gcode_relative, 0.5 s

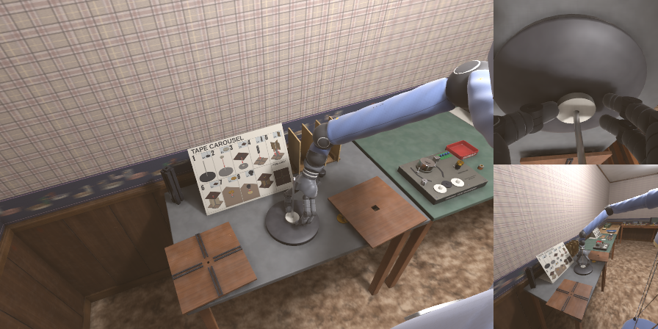R 718 -209 43, -19 46 -87, -98 -12 15, 55, tips 0 -33 169, 15 46 176, -15 44 173. Base. Camera 109 193 1017, 68 -25 -68, -41 -91 -8

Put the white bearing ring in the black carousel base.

G91 G1 X3.8 Y-41.7 Z28.5 A0.0 B0.0 C0.0 S89.5
M100 (thumb) 0.0 -14.1 0.9
M100 (index) 0.0 -13.3 1.3
M100 (middle) 0.0 3.2 4.9
